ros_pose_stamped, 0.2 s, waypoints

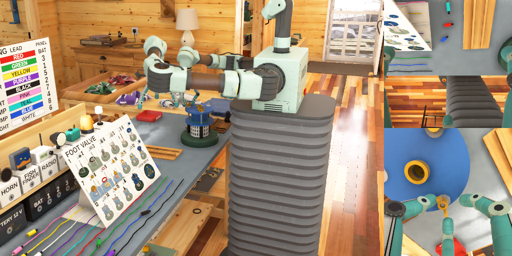R 518 -203 983, 0 0 -100, 91 42 0, 39, tips 0 -28 146, 24 14 146, -24 14 146. L 512 136 1083, 0 0 -100, 48 -88 0, 142, tips 0 88 144, 76 -44 143, -76 -44 143. Base. Camera -229 1597 1601, 35 -86 -36, -93 -37 -1
right_pose: {position: {x: 0.5184, y: -0.2028, z: 0.9829}, orientation: {x: -0.537, y: -0.843, z: 0.002, w: 0.001}}
right_gripper: {position: 0.0390}
right_thumb: {thumb_x: 0.0000, thumb_y: -0.0275, thumb_z: 0.1465}
right_index: {index_x: 0.0237, index_y: 0.0139, index_z: 0.1463}
right_middle: {middle_x: -0.0237, middle_y: 0.0136, middle_z: 0.1461}
left_pose: {position: {x: 0.5125, y: 0.1357, z: 1.0833}, orientation: {x: -0.968, y: -0.250, z: 0.001, w: 0.002}}
left_gripper: {position: 0.1421}
left_thumb: {thumb_x: 0.0000, thumb_y: 0.0881, thumb_z: 0.1436}
left_index: {index_x: 0.0761, index_y: -0.0440, index_z: 0.1434}
left_middle: {middle_x: -0.0761, middle_y: -0.0441, middle_z: 0.1433}
base: {forward: 0.0000, left: 0.0000, turn_left: 0.000}

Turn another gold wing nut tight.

right_pose: {position: {x: 0.5141, y: -0.2028, z: 0.9834}, orientation: {x: -0.327, y: -0.945, z: 0.000, w: 0.000}}
right_gripper: {position: 0.0423}
right_thumb: {thumb_x: 0.0000, thumb_y: -0.0293, thumb_z: 0.1464}
right_index: {index_x: 0.0256, index_y: 0.0148, index_z: 0.1463}
right_middle: {middle_x: -0.0256, middle_y: 0.0145, middle_z: 0.1461}
left_pose: {position: {x: 0.5125, y: 0.1364, z: 1.0832}, orientation: {x: -0.968, y: -0.250, z: 0.002, w: 0.002}}
left_thumb: {thumb_x: 0.0000, thumb_y: 0.0889, thumb_z: 0.1433}
left_index: {index_x: 0.0758, index_y: -0.0427, index_z: 0.1440}
left_middle: {middle_x: -0.0760, middle_y: -0.0441, middle_z: 0.1434}
base: {forward: 0.0000, left: -0.0002, turn_left: 0.001}
